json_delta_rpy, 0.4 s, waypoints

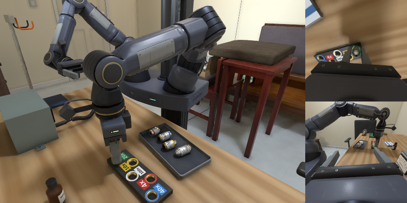R 445 -45 150, -4 100 -7, 100 4 7, 110. L 621 265 37, 0 0 -100, -55 -83 0, 29. Camera 861 565 370, -72 -53 -45, -59 81 -1

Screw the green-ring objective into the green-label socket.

{"right": {"position": {"x": 0.1, "y": 0.2, "z": -0.1}}, "left": {"position": {"x": -0.2, "y": 0.0, "z": 0.2}, "rotation": {"roll": 0.0, "pitch": 0.1, "yaw": -0.7}, "grip": 0.17}}
